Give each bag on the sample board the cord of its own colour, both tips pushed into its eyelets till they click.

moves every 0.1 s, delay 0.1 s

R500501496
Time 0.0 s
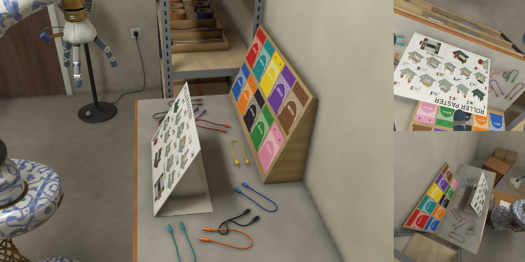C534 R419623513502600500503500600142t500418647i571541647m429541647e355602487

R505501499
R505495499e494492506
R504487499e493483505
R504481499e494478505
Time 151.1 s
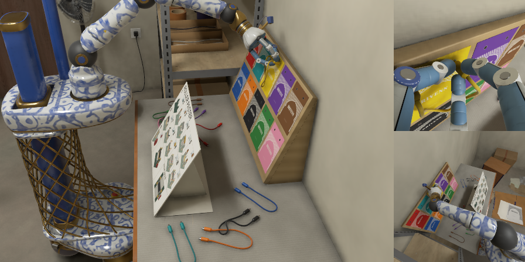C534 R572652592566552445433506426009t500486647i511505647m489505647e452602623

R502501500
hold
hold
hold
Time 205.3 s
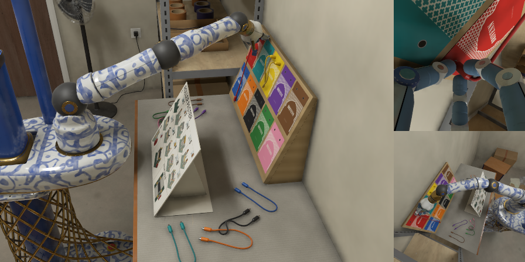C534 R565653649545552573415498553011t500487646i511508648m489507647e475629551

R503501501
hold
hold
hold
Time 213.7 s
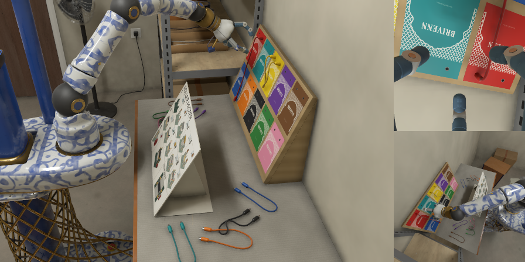C534 R547655632577562518499474597076t500454647i540523647m460523647e443597566

R500521467518520516500
R501521467517521516500
R501521468516522516500
R501521468515523515500
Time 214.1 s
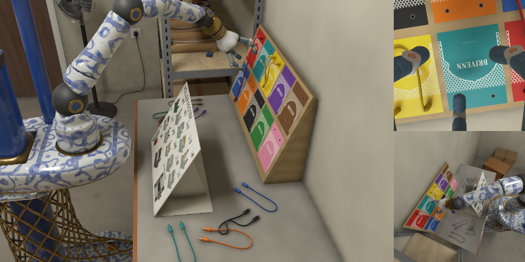C534 R547665618565575514537453580076t500454647i540523647m460523647e446595559

R501521468514524515500
R501520469512524514500
R501517474509520511500
R500513481507515509500
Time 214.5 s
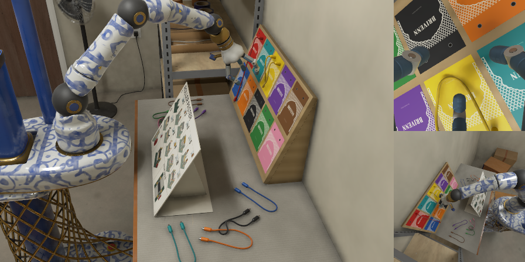C534 R547675604552585509571451550076t500454647i540523647m460523647e451596554

R500507490504508505500
hold
hold
hold
hold
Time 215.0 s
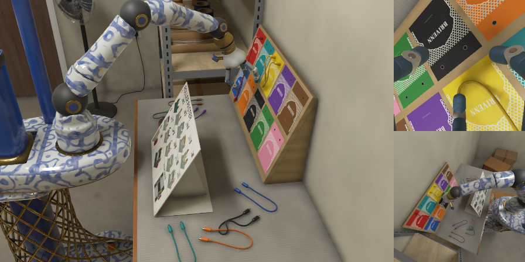C534 R547677600547588508579453540076t500454647i540523647m460523647e453597552

B500506500
B500515500
B500524499
B499532499
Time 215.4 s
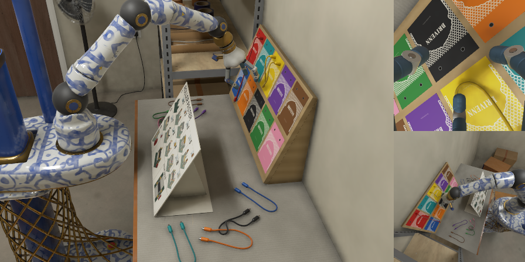C534 R547677603547588509579453540076t500454647i540523647m460523647e452597555

B499538500
B500542500
B500545499
B499545499
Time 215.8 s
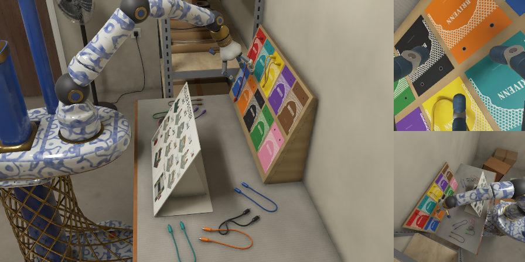C534 R544677619547588508579453540076t500454647i540523647m460523647e450597572

B499543499
B500540499
B500535500
B500527500
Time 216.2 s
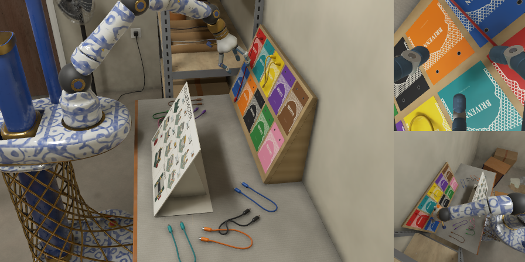C534 R542677638547588508579454540076t500454647i540523647m460523647e448597590

B500518499
B500509500
hold
hold
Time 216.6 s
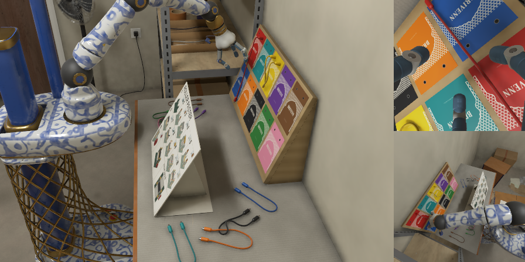C534 R541678646547588508579454540076t500454647i540523647m460523647e447597599

hold
hold
hold
hold
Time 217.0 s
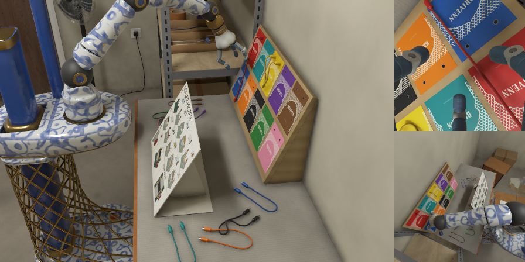C534 R541677646547588508579454540076t500454647i540523647m460523647e447597599

hold
hold
R501498504503508504500
R503498507506515507500
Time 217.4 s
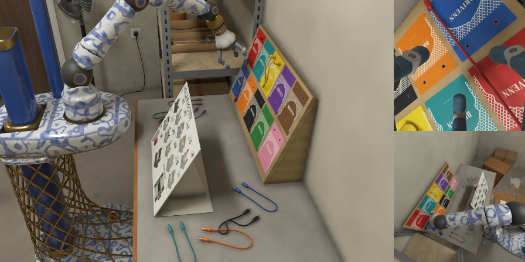C534 R541677646547588508579454540076t500454647i540523647m460523647e447597599

R508501507506517508500
R511503504505516508500
R508503501503510505500
hold
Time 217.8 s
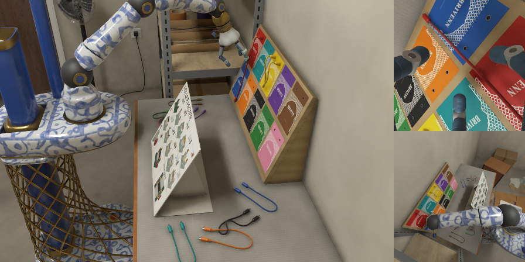C534 R544678649538592505591462515076t500454647i540523647m460523647e452605603

hold
hold
hold
hold
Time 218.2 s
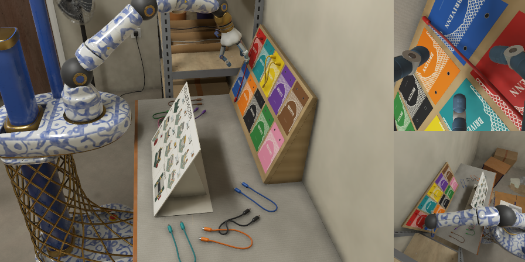C534 R544678649537593505592463512076t500454647i540523647m460523647e453606603

hold
hold
hold
hold
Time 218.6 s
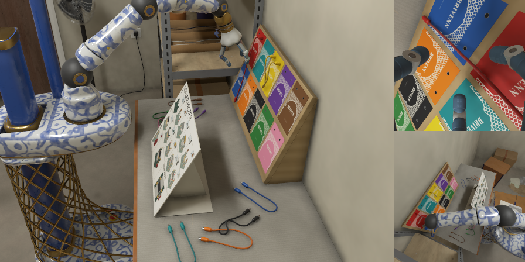C534 R545678649537593505592462513076t500454647i540523647m460523647e453606603

hold
hold
hold
hold
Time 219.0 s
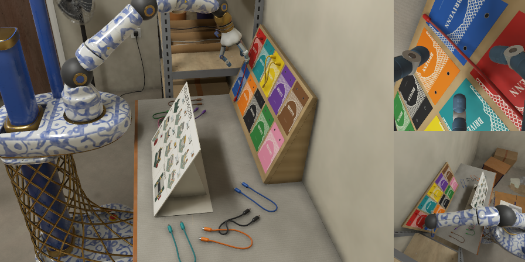C534 R545678649537593505592462513076t500454647i540523647m460523647e453606603

hold
hold
R508502501t500501500i499500500m501499500
R516505502500501500500t500507500i494497500m506497500
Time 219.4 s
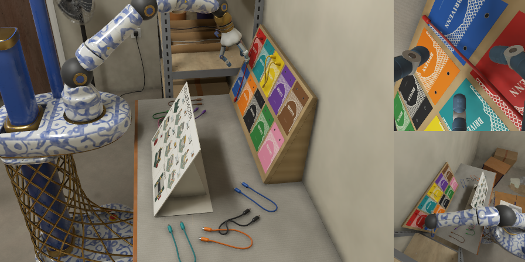C534 R545678649537593505592462513076t500454647i540523647m460523647e453606603

R517506503t500512500i490494500m510494500
R513505502t500512500i490494500m510494500
R505509501t500512500i489494500m511494500
R499514500t500512500i489494500m511494500
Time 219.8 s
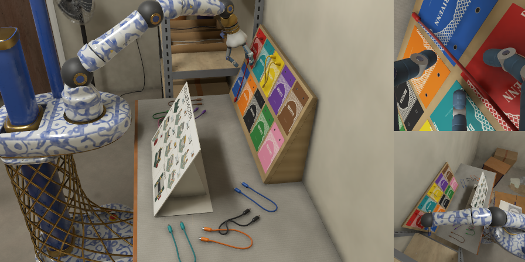C534 R551680650537593505592463512057t500465647i532518647m468518647e458615605

R497514500t500512500i489494500m511494500
R497510499t500512500i489494500m511493500
R497510499t500503499i497498499m503498499
R497510499t500505498i494496497m506496497
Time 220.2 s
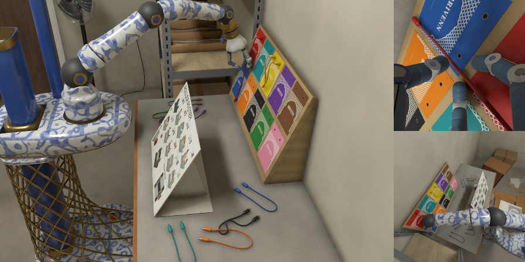C534 R550686650537593505592463512028t500480647i520511647m481511647e458615605

R497512499t500502500i498498500m503499500
R497513500t500503501i497498501m503498501
R496514500t500502501i498499501m502499501
R495515499i498499499m502499499
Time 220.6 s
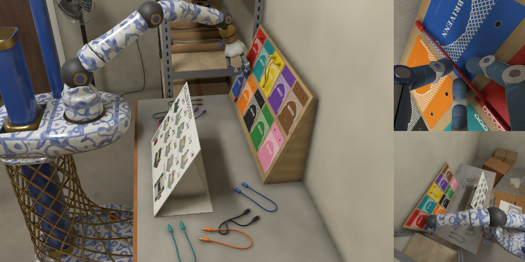C534 R549692650537593505592462512019t500483646i516509646m485509646e458614606

R495515499t500506498i493496497m507496497
R495516499t500501499i498499499m502499499
R495517500t500504498i495497498m505497498
R495517500t500498501i502501502m498501502
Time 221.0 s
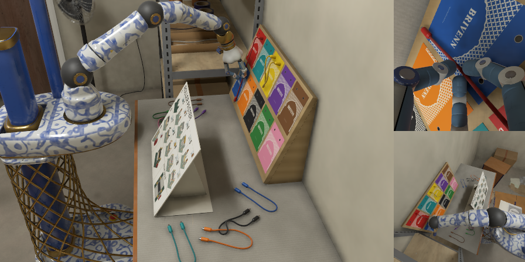C534 R547699649537593505592463512009t500488645i511506645m489506645e458615606

R494517499
R494517499
R495517499
R495517499
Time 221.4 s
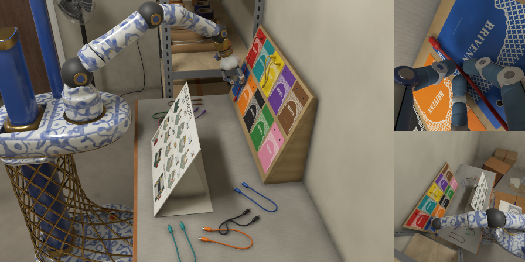C534 R545706649537593505592462512012t500486646i512507646m488507647e458615607

R495516499
R495516499
R496516499
R496515499
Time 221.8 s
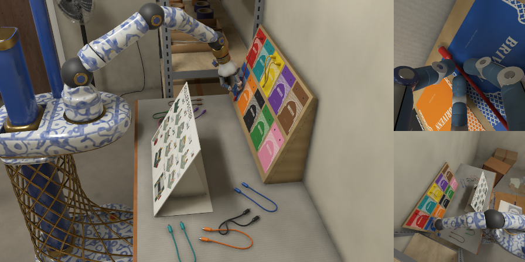C534 R542714649537593505592462512012t500486646i513507647m488507647e458617608

R496513500
R495511500
R496509500
R497507499
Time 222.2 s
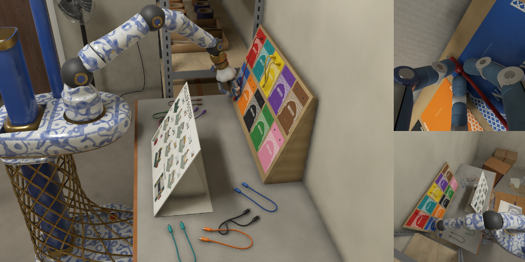C534 R541720649537593505592463512012t500486646i513507647m488507647e459619609

hold
hold
R500500500
hold
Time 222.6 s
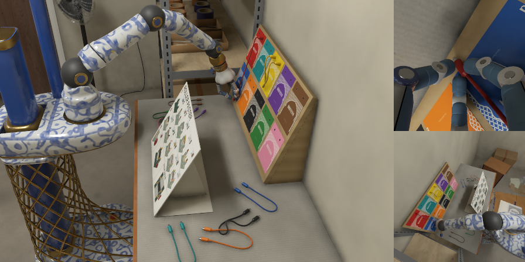C534 R540722648537593505592462512013t500486646i513507647m488507647e459619610

hold
hold
hold
hold
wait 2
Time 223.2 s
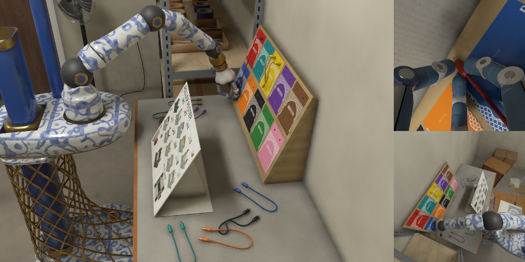C534 R540722648537593505592463512013t500486646i513507647m488507647e459619610

R500501500t500498500i501501500m498501500
R501502500500499500500
R502502500i501501500
R503502500
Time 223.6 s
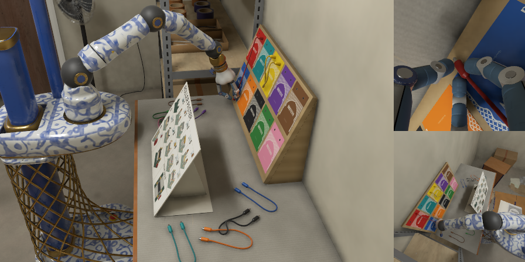C534 R540723648537593505592463512016t500484646i514508647m486508647e459620610

hold
hold
R502501501i501502500m499502500
R503501501
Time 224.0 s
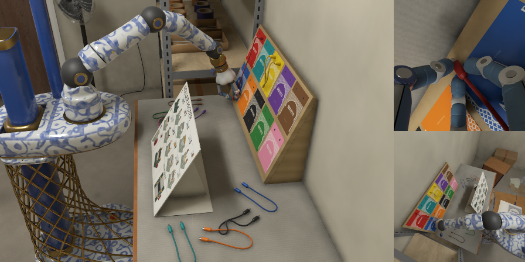C534 R541723648537593505592462512015t500484646i514507646m486506646e459620610

Rm499504501
Ri502504501
Ri502505502m499505502
Rm499506502
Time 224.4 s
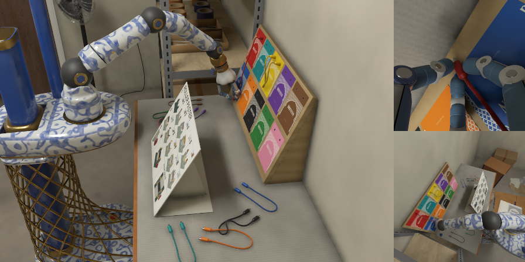C534 R541723649537593505592463512015t500484646i513506645m486506645e460621610

Rt500502500i497501501m504501501
Ri486494495m515495495
hold
Ri488497496m512498496
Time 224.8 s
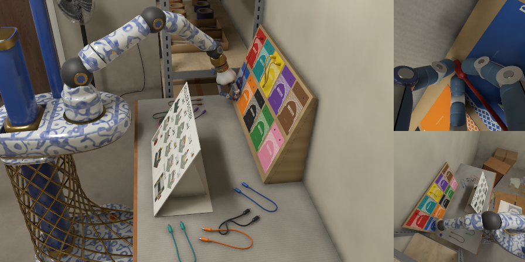C534 R541723649537593505592462512010t500486646i512504646m489503646e460621610

Ri488500496m512501496
R500501500
hold
hold
hold
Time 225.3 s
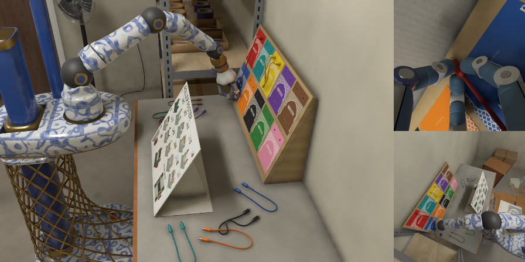C534 R541723649537593505592462512009t500486646i512503646m489503646e460621610

hold
R498499500
R494497499
R491495499
R489493498
R489490498
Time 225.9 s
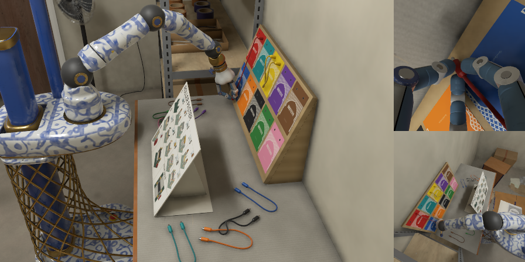C534 R539722648537593505592462512009t500486646i512504647m489504647e458618610

R490489499
R494493499
R498498500
hold
